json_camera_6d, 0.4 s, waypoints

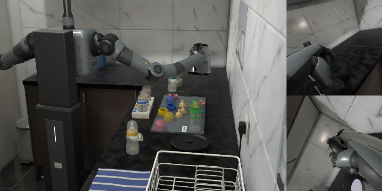R 298 -290 2324, -70 -41 59, 70 -22 68, 0, tips 38 75 96, 23 37 97, 6 36 70, -13 33 63. L -437 -268 2486, 45 81 38, -51 58 -64, 68, tips 16 -4 123, 27 -88 125, 6 -89 125, -13 -40 67. Base. Camera 727, -1 -95 -32
{"right": {"position": [0.298, -0.290, 2.324], "rotation": [0.149, -0.882, -0.448, 0.703, -0.224, 0.675], "gripper": 0.000, "thumb": [0.038, 0.075, 0.096], "index": [0.023, 0.037, 0.097], "middle": [0.006, 0.036, 0.070], "ring": [-0.013, 0.033, 0.063]}, "left": {"position": [-0.437, -0.268, 2.486], "rotation": [0.734, -0.093, -0.672, -0.511, 0.577, -0.638], "gripper": 0.068, "thumb": [0.016, -0.004, 0.123], "index": [0.027, -0.088, 0.125], "middle": [0.006, -0.089, 0.125], "ring": [-0.013, -0.040, 0.067]}, "base": [0.000, 0.000, 0.000]}

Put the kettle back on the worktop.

{"right": {"position": [0.296, -0.231, 2.338], "rotation": [0.124, -0.878, -0.461, 0.703, -0.250, 0.666], "gripper": 0.000, "thumb": [0.035, 0.086, 0.083], "index": [0.023, 0.030, 0.091], "middle": [0.006, 0.037, 0.068], "ring": [-0.013, 0.035, 0.058]}, "left": {"position": [-0.439, -0.268, 2.485], "rotation": [0.734, -0.094, -0.673, -0.510, 0.578, -0.637], "gripper": 0.068, "thumb": [0.016, -0.004, 0.124], "index": [0.028, -0.089, 0.125], "middle": [0.006, -0.089, 0.125], "ring": [-0.013, -0.040, 0.066]}, "base": [0.000, 0.000, 0.000]}
